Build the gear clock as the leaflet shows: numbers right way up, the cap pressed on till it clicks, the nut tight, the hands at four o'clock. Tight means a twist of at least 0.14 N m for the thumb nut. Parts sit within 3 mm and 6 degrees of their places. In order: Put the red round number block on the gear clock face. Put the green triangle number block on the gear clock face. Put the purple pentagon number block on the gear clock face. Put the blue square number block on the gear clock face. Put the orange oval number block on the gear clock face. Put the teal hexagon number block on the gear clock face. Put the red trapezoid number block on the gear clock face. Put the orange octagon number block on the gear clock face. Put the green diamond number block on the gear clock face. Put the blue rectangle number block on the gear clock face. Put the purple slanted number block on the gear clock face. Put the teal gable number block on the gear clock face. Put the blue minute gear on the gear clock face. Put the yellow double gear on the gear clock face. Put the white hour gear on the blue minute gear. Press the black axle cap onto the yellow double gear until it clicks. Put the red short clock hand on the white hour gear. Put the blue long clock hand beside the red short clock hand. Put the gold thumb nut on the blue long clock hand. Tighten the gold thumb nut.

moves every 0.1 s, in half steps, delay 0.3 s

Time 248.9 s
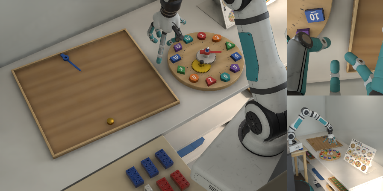C552 R520798554490599509405488529036t500474646i613463629m515521647r484521647l387464629e565675477

R402502504520412497500
R402502504522412497500
R400502504522412495500
R399502506522414493500
R397504506524414493500
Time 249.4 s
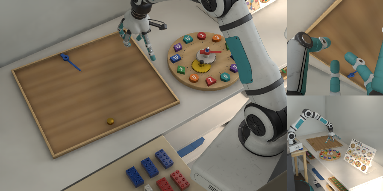C552 R488799556482597515421495439036t500474646i613463629m515521647r484521647l387464629e554683479

R393504506526414494500
R389502506526414494500
R385506505529416492500
R387512505529422492500
R398518504525434491500
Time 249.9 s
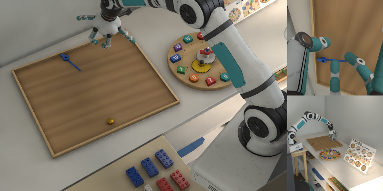C552 R462800557476595519485515402036t500474646i613463629m515521647r484521647l387464629e540697481

R414524505520446493500
R442534505514460497500
R468538504510474499500
R490526503506488500500
hold
